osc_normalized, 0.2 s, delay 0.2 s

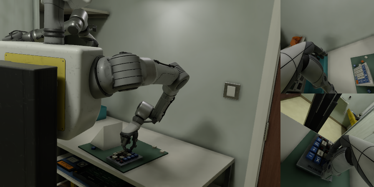R 548 -101 45, 0 0 -100, -87 49 0, 5, tips 17 35 122, 19 65 124, 7 48 69, -11 46 62. L 591 160 493, 0 0 -100, -100 0 0, 104, tips 9 10 133, 25 -112 135, 6 -113 135, -11 -113 131. Base. Camera -667 -537 621, 93 30 -20, 32 -94 7

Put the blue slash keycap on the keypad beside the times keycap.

[-0.002, -0.001, -0.001, 0.000, 0.000, 0.000, 0.90, 0.000, -0.031, 0.006, -0.001, 0.031, 0.007, 0.000, 0.000, 0.000, 0.000, 0.000, 0.000, 0.000, 0.000, 0.000, 0.000, 0.000, 0.000, -1.00, 0.000, 0.000, 0.000, 0.000, 0.000, 0.000, 0.000, 0.000, 0.000, 0.000, 0.000, 0.000, 0.000, 0.000, 0.000]
